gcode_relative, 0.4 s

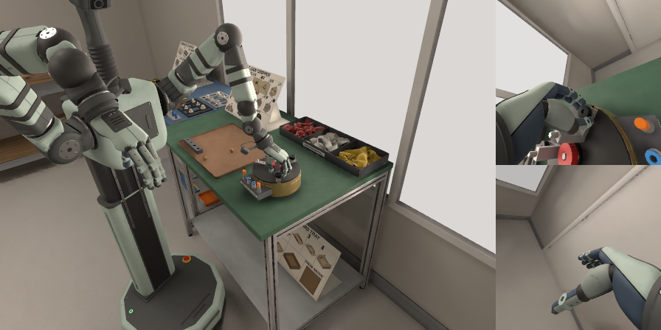R 525 -249 458, 0 0 -100, 100 0 0, 81, tips 13 -10 103, 18 89 104, 3 89 105, -11 90 102. L 473 293 107, 0 0 -100, -97 -24 0, 24, tips 13 -21 105, 20 -58 106, 5 -58 105, -8 -36 47. Base. Camera 979 -505 762, -53 65 -54, 80 59 -7

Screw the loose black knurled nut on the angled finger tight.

T1 G91 G1 X0.4 Y-1.1 Z-0.3
T2 G91 G1 X-0.6 Y-0.9 Z0.9 A-0.3 B-0.1 C10.6 S28.8
T2 M100 (thumb) -1.1 -0.5 0.0
T2 M100 (index) 1.3 1.4 0.0
T2 M100 (ring) 0.0 0.9 4.7
